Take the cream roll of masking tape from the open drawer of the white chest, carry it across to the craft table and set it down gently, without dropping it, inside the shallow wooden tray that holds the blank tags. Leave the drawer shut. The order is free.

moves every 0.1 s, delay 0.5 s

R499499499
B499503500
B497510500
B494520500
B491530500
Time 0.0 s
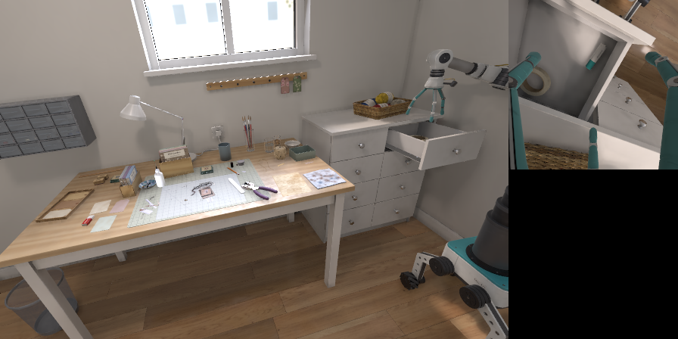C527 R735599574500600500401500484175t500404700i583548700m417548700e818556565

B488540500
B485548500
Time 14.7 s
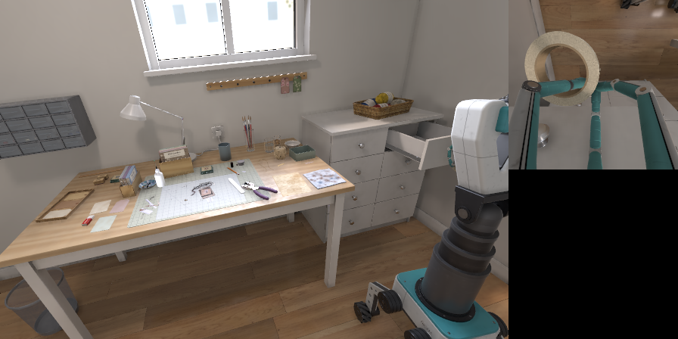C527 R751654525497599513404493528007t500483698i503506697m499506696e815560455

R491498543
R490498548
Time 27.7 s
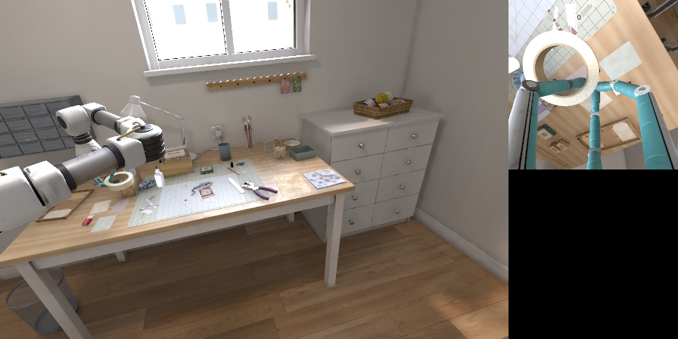C527 R325614466497599511418504443006t500482697i503505697m499505696e407554420

R440511512500489498500
R440511512500488498500
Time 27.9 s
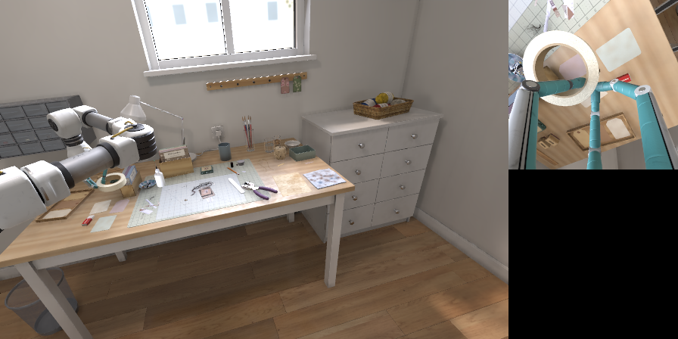C527 R318615467498599511421505439006t500482697i503505697m499505696e398555424

R440511512500488498500
R440513511500488498500
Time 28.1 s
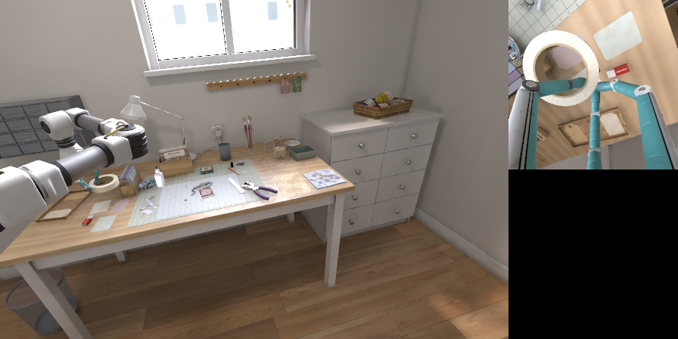C527 R305618469498600509427505432006t500482697i503505697m499505696e388555428

R441516511500488497500
R442519511500488497500
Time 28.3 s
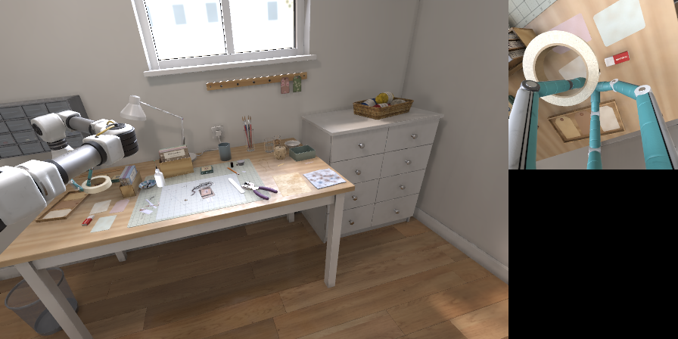C527 R295620471499600509432506427006t500482697i503505697m499505696e378555431

R443522511500488497500
R445525511499487498500
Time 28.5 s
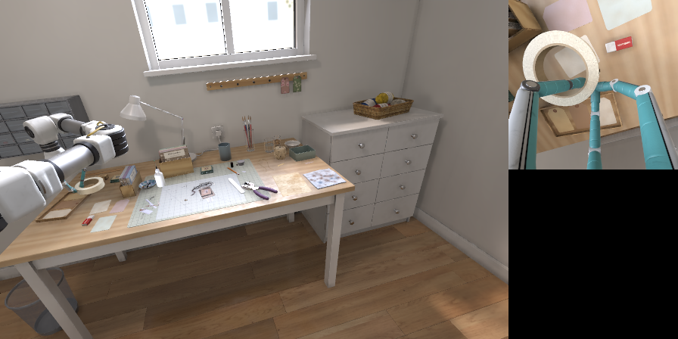C527 R285622473500600508437506422006t500482697i503505697m499505696e367556433

R447529511499487498500
R451530510500488498500
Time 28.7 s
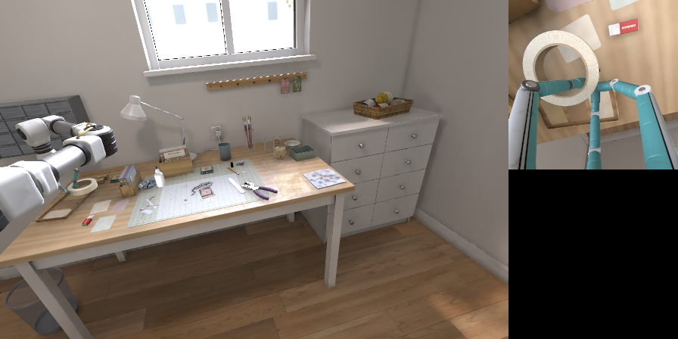C527 R275625475501600507443506418006t500482697i503505697m499505696e356557434

R465522506501491498500
R482511502
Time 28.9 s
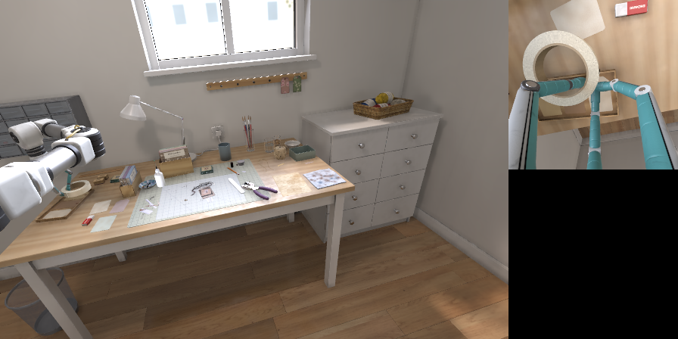C527 R268628476502600507447507415006t500482697i503505697m499505696e344558433

hold
R500499499501500501500
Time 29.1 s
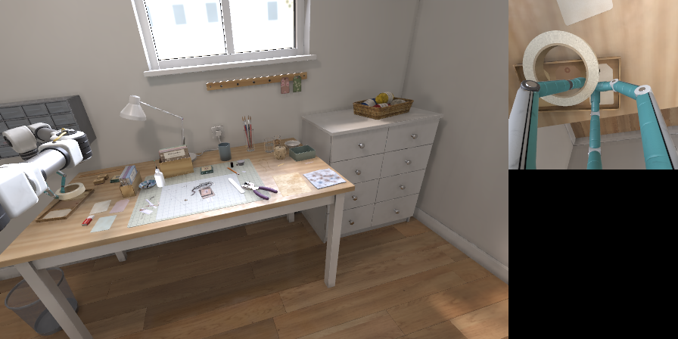C527 R257633478503600505456506411006t500482697i503505697m499505696e332560431

hold
hold
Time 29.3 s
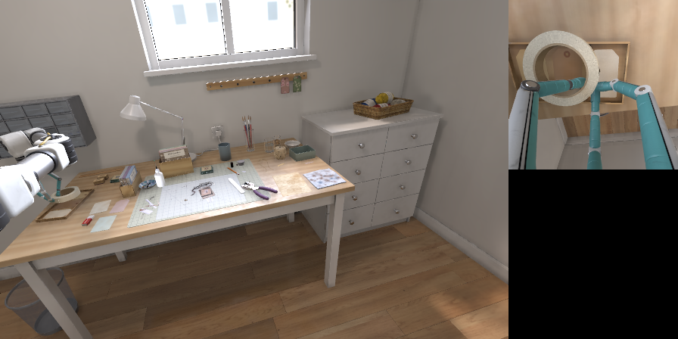C527 R250638479504600505460506408006t500482697i503505697m499505696e321562427

hold
hold
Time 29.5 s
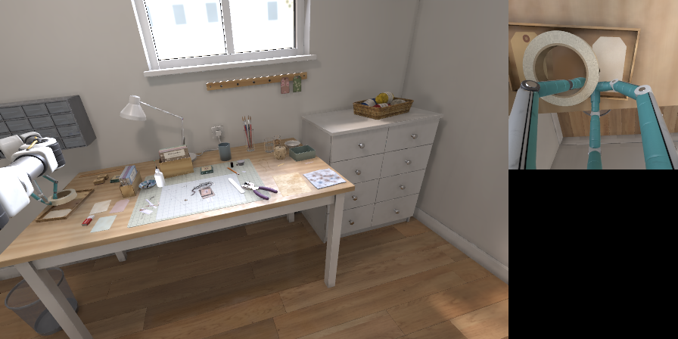C527 R248639480505600506463507407006t500482697i503505697m499505696e320562426

R501499499
hold
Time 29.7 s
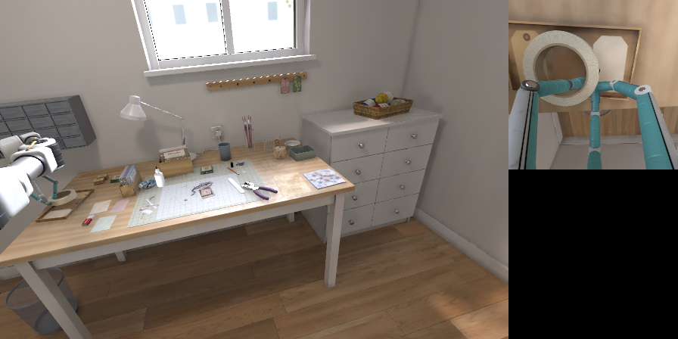C527 R248640480504600506463507407006t500482697i503505697m499505696e320562427

hold
hold
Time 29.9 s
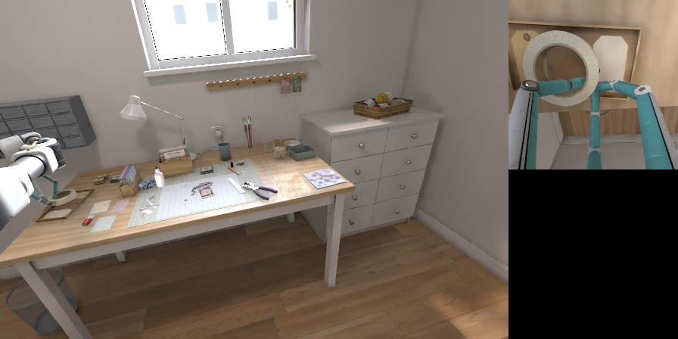C527 R248639480504600506463507407006t500482697i503505697m499505696e320562427

hold
R501506498
R502514498
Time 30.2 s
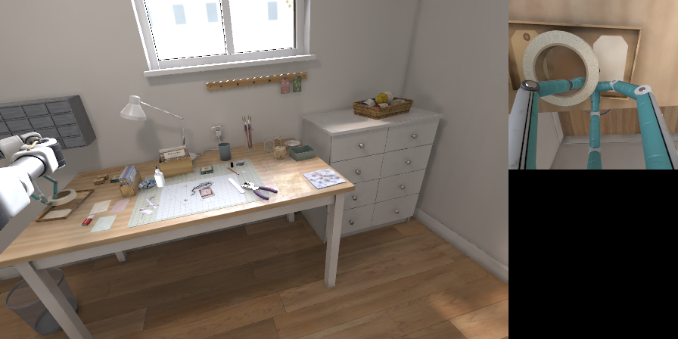C527 R248639480504600506463507407006t500482697i503505697m499505696e321562427

R502519498
R501518499
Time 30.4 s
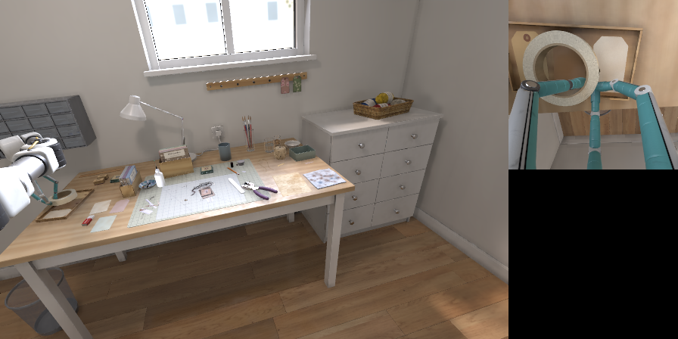C527 R248640480504600506463507407006t500482697i503505697m499505696e321562427

R500513499
R500510498
hold
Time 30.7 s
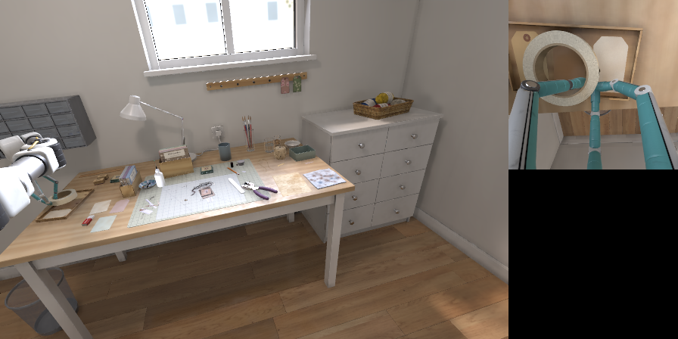C527 R248642480504600506463507407006t500482697i503505697m499505696e321563427

hold
R500499499
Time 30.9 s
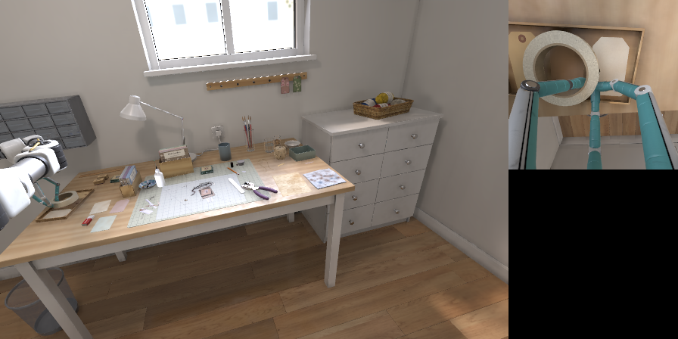C527 R249645480504600506463507407006t500482697i503505697m499505696e321565427

hold
hold
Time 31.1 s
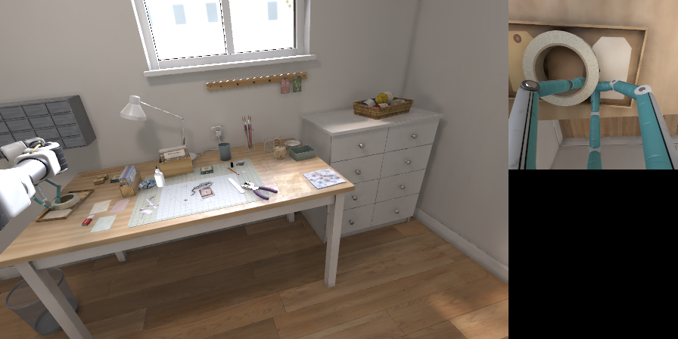C527 R249647480504600506463507407006t500482697i503505697m499505696e321566427

hold
Rt501536484i477479484m513479490
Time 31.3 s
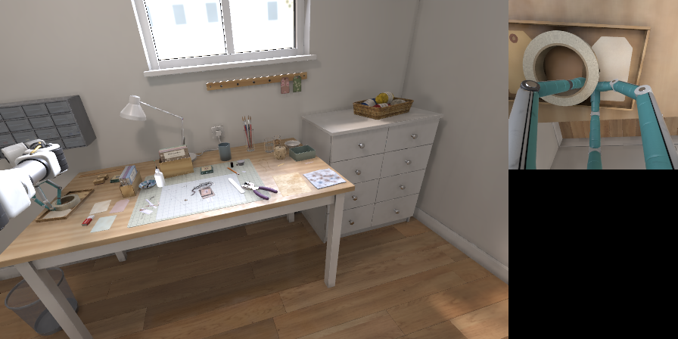C527 R249648480504600506463507407006t500482697i503505697m499505696e321567426

Rt500513496i493491496m504492498
Rt500499500i501500500m499500500
Rt500498500
Rt500498500i502500500m498500500
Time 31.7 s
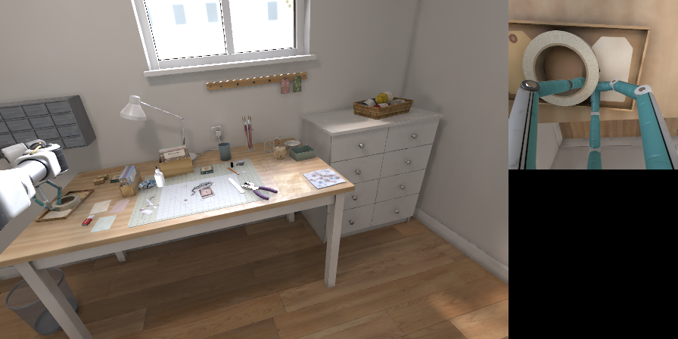C527 R249648480504600506463507407006t500482697i503505697m499505696e321567426

Rt500498500i502500500m498500500
Rt500495500i508503500m491503500
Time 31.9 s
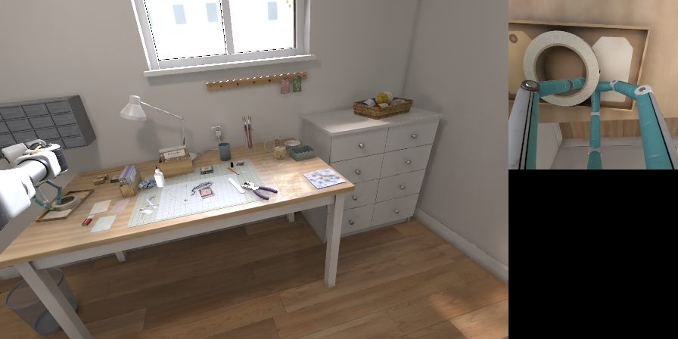C527 R249648480504600506463507407010t500481698i504506697m498507696e321567426

Rt500488501i517507501m482507502
Rt500491502i515507502m483507503
Rt500496501i510504502m489504502
Rt500502500
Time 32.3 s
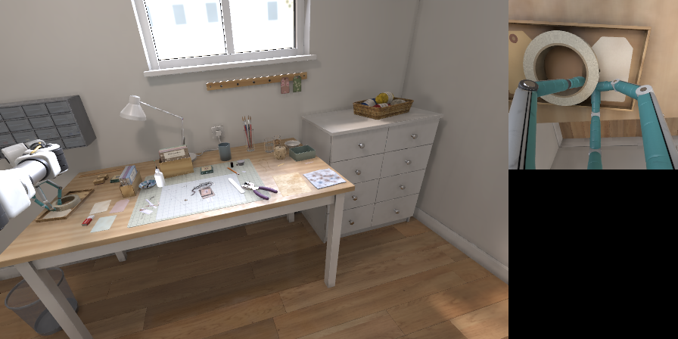C527 R249648480504600506463507407012t500479698i505506697m497507696e321567426

Rt500503500m498500500
Rt500503500i501500500
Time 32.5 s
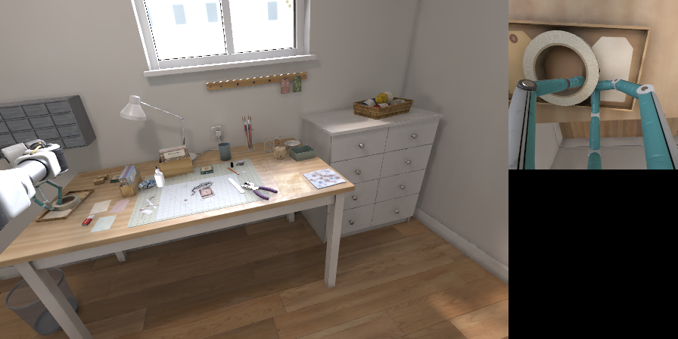C527 R249648480504600506463507407020t500475698i510508697m491508696e321567426

hold
hold
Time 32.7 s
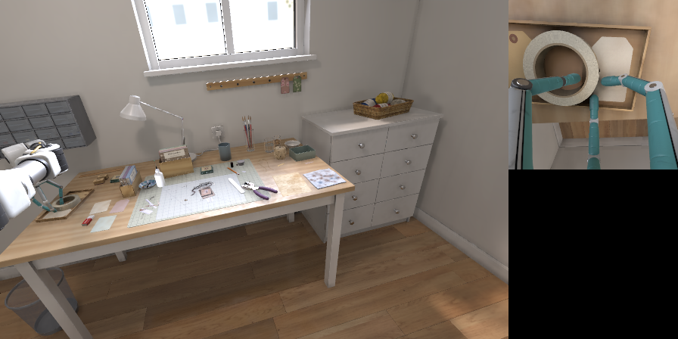C527 R249648480504600506463507407042t500468699i521513699m479513699e321567426

R499490499t500497500i503502500m497502500
R499479498t500492500i508505500m492504500
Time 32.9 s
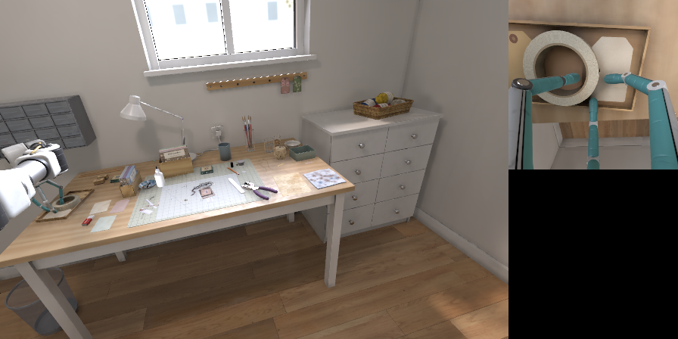C527 R249648480504600506463507407043t500471699i523514700m476514699e321567427

R500466496i507504500
R501458490
R503457479
R506458466
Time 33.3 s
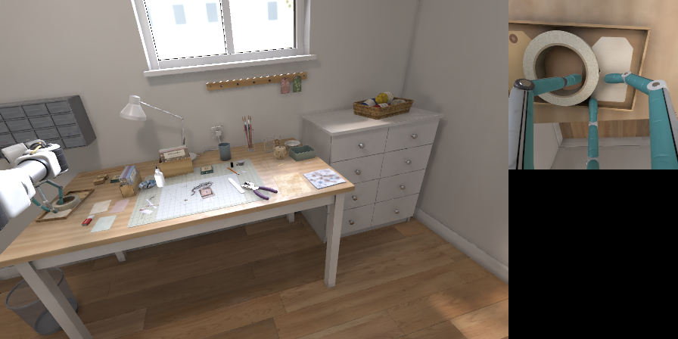C527 R249648480504600506463507407045t500471699i525514700m475514699e321567427

R508461456
R509465454
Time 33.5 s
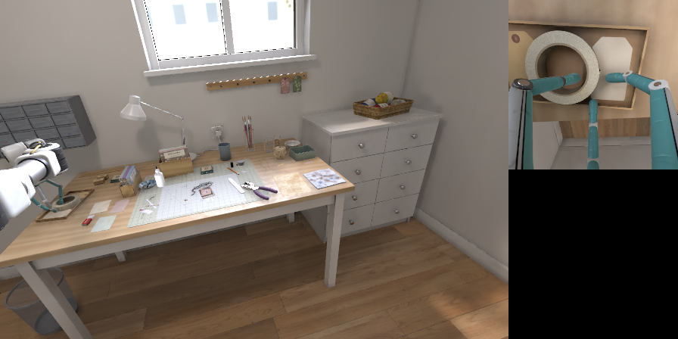C527 R249644480504600506463507407055t500466699i529517700m471517699e322564427

R506475466
R502487481499500500500
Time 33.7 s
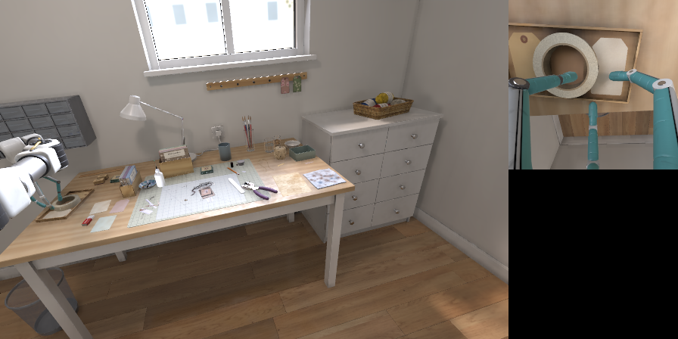C527 R249636478504600507463508408060t500464699i531518700m468518699e324560428

hold
hold
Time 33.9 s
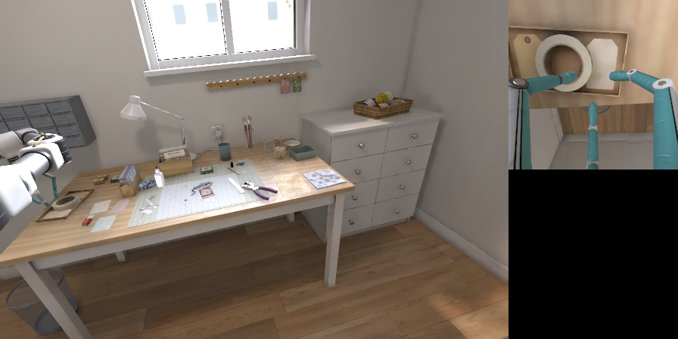C527 R250631473504600507463508408060t500464699i531518700m468518699e330557430

hold
hold
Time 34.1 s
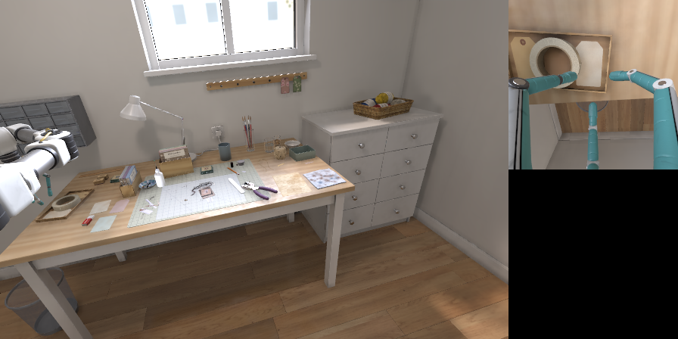C527 R252625465503600507463508408060t500464699i531518700m468518699e335555431

hold
hold
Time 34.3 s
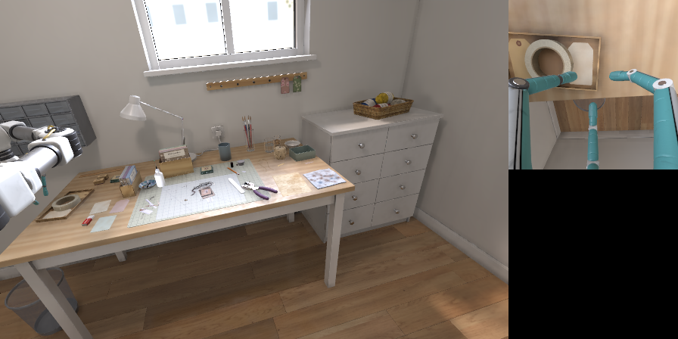C527 R253623463503600507463508408060t500464699i531518700m468518699e335555431

hold
hold
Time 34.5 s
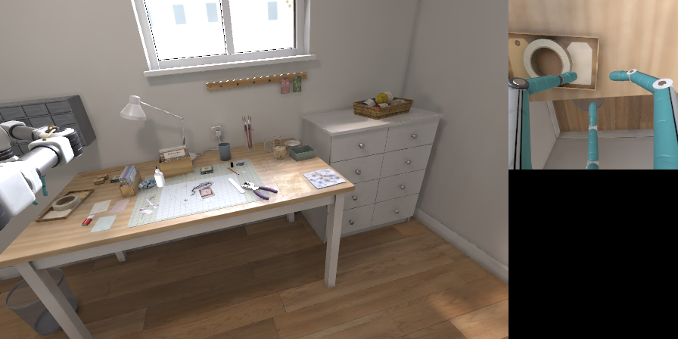C527 R253623463503600506463507407060t500464699i531518700m468518699e335555431

hold
hold
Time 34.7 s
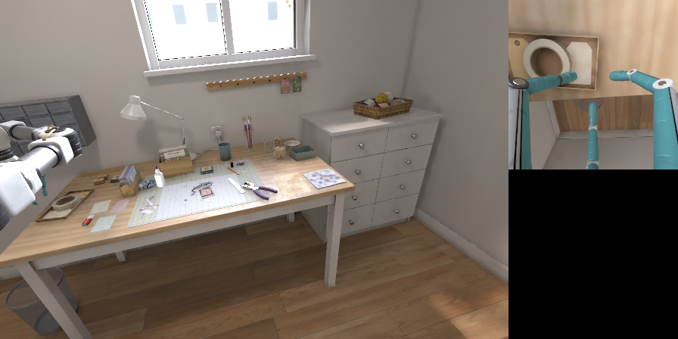C527 R253623463503600506463507407060t500464699i531518700m468518699e335555431

hold
hold
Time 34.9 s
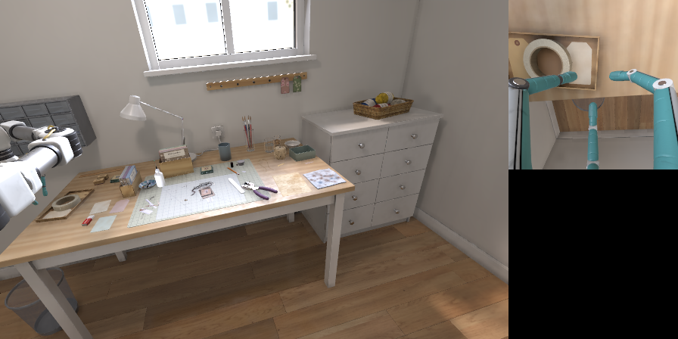C527 R253623463503600506463507407060t500464699i531518700m468518699e335555431

hold
hold
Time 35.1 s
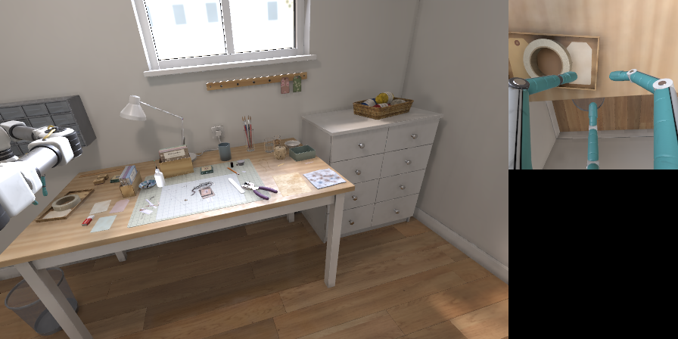C527 R253623463503600506463507407060t500464699i531518700m468518699e335555431

hold
hold
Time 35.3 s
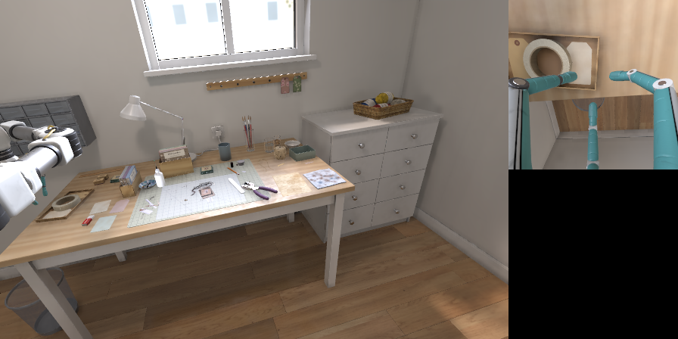C527 R253623463503600506463507407060t500464699i531518700m468518699e335555431

done
